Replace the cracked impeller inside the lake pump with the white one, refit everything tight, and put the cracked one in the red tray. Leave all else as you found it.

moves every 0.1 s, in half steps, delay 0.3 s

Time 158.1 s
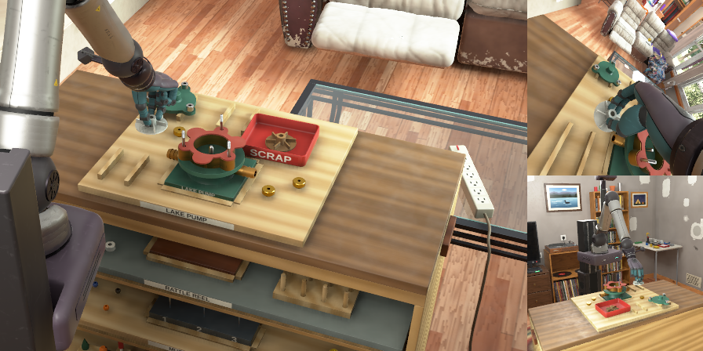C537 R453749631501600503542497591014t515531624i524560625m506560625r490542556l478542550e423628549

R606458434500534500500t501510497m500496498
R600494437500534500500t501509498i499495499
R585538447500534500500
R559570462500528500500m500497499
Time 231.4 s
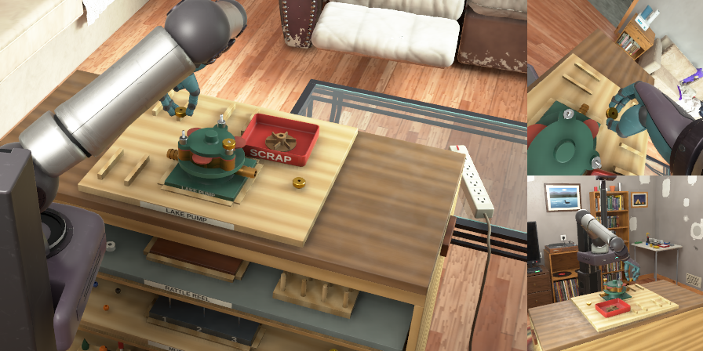C537 R468745629509600498404510525019t515530624i524564625m506563625r490542556l478542551e481657541

R508486427498372501500
R507498434496384500500
R504504454496418500500
R500504473497454499500
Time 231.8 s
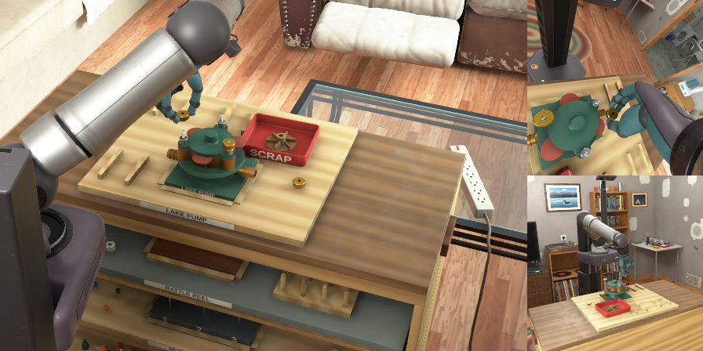C537 R469740618508600505413510452019t515530624i524564625m506563625r490542556l478542551e481659544

hold
hold
hold
hold
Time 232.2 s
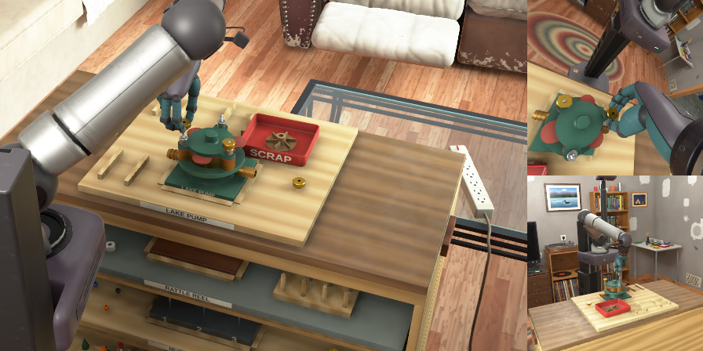C537 R470740610505600508449509415019t515530624i524564625m506563625r490542556l478542551e479657544

hold
hold
R496500497
hold
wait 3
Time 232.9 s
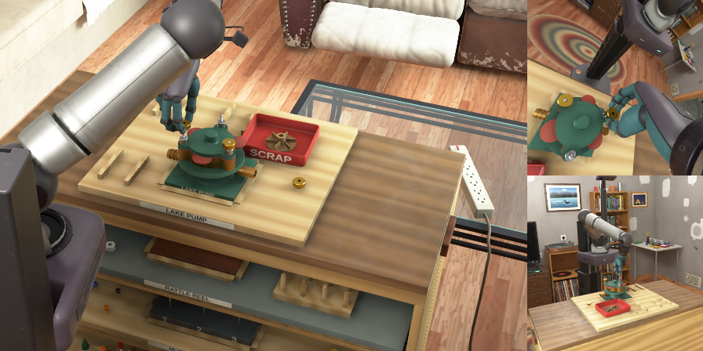C537 R470740610505600507451509414019t515530624i524564625m506563625r490542556l478542551e479657544

R498502496
R499504498
R499506498
R499510498
R498514496
R498518496
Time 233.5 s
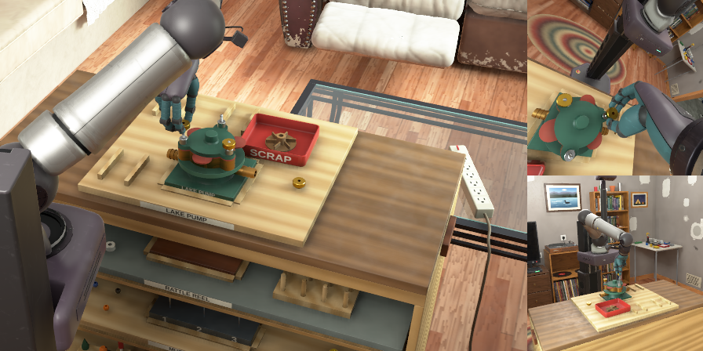C537 R470740610505600507451509414019t515530624i524564625m506563625r490542556l478542551e479657544

R498518496
R500518496
hold
hold
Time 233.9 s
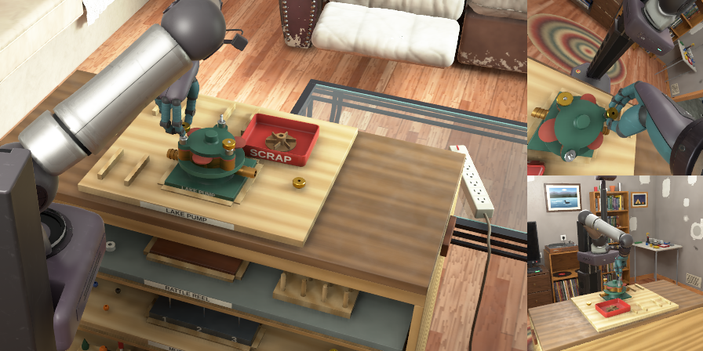C537 R470742610505600507451509414019t515530624i524564625m506563625r490542556l478542551e479658545

Rt503515495r500501499
R500500496
hold
hold
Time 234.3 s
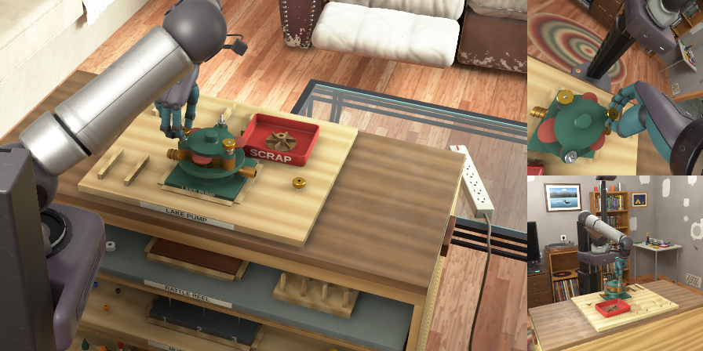C537 R470745610505600507451509414019t514530624i524564625m506563625r490542556l478542551e479659545

R498500496500548500500e511528513
R498500496500598500500
R498500496501638502500
R499500498501650502500
R499500498501654502500
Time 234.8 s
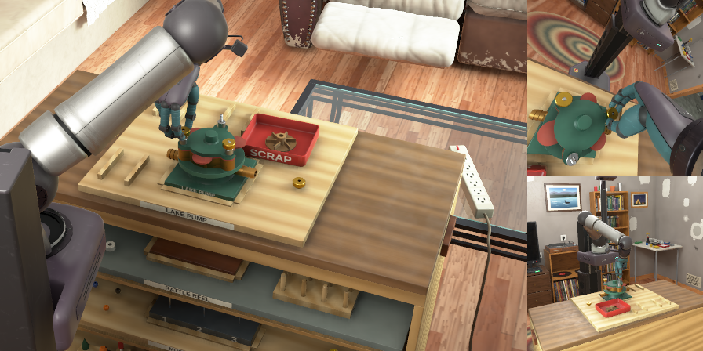C537 R470745610506600507441509420019t515529624i524564625m506563624r490543556l478542551e480659545

R499500498500656500500
R499500498500658500500
R499500498503658501500
R499500498503658501500
